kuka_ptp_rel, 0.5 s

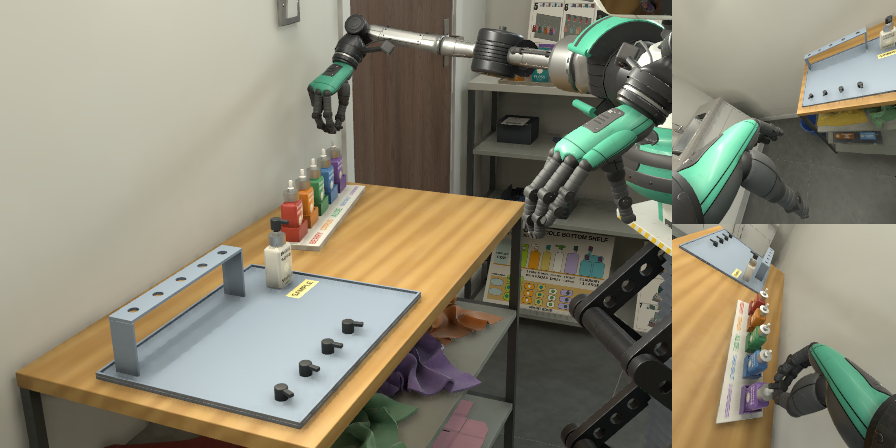R joints 89 68 -65 34 111 -85 -73, 507 -621 159, 2 2 -100, 79 61 3, 10, tips 16 34 124, 24 58 125, 6 60 125, -10 43 56, -22 42 51. L joints 1 69 47 133 80 -101 28, 370 363 275, 0 0 -100, -100 0 0, 96, tips 15 12 123, 21 -106 124, 4 -106 125, -13 -107 122, -28 -104 102. Torso joints 230. Base. Camera 797 1288 636, -14 -93 -34, -99 16 -3

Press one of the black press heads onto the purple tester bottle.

R: PTP_REL {A1 -0.61, A2 -1.06, A3 -0.58, A4 -0.57, A5 -1.58, A6 0.24, A7 -0.29}
R: GRIP(0.0)
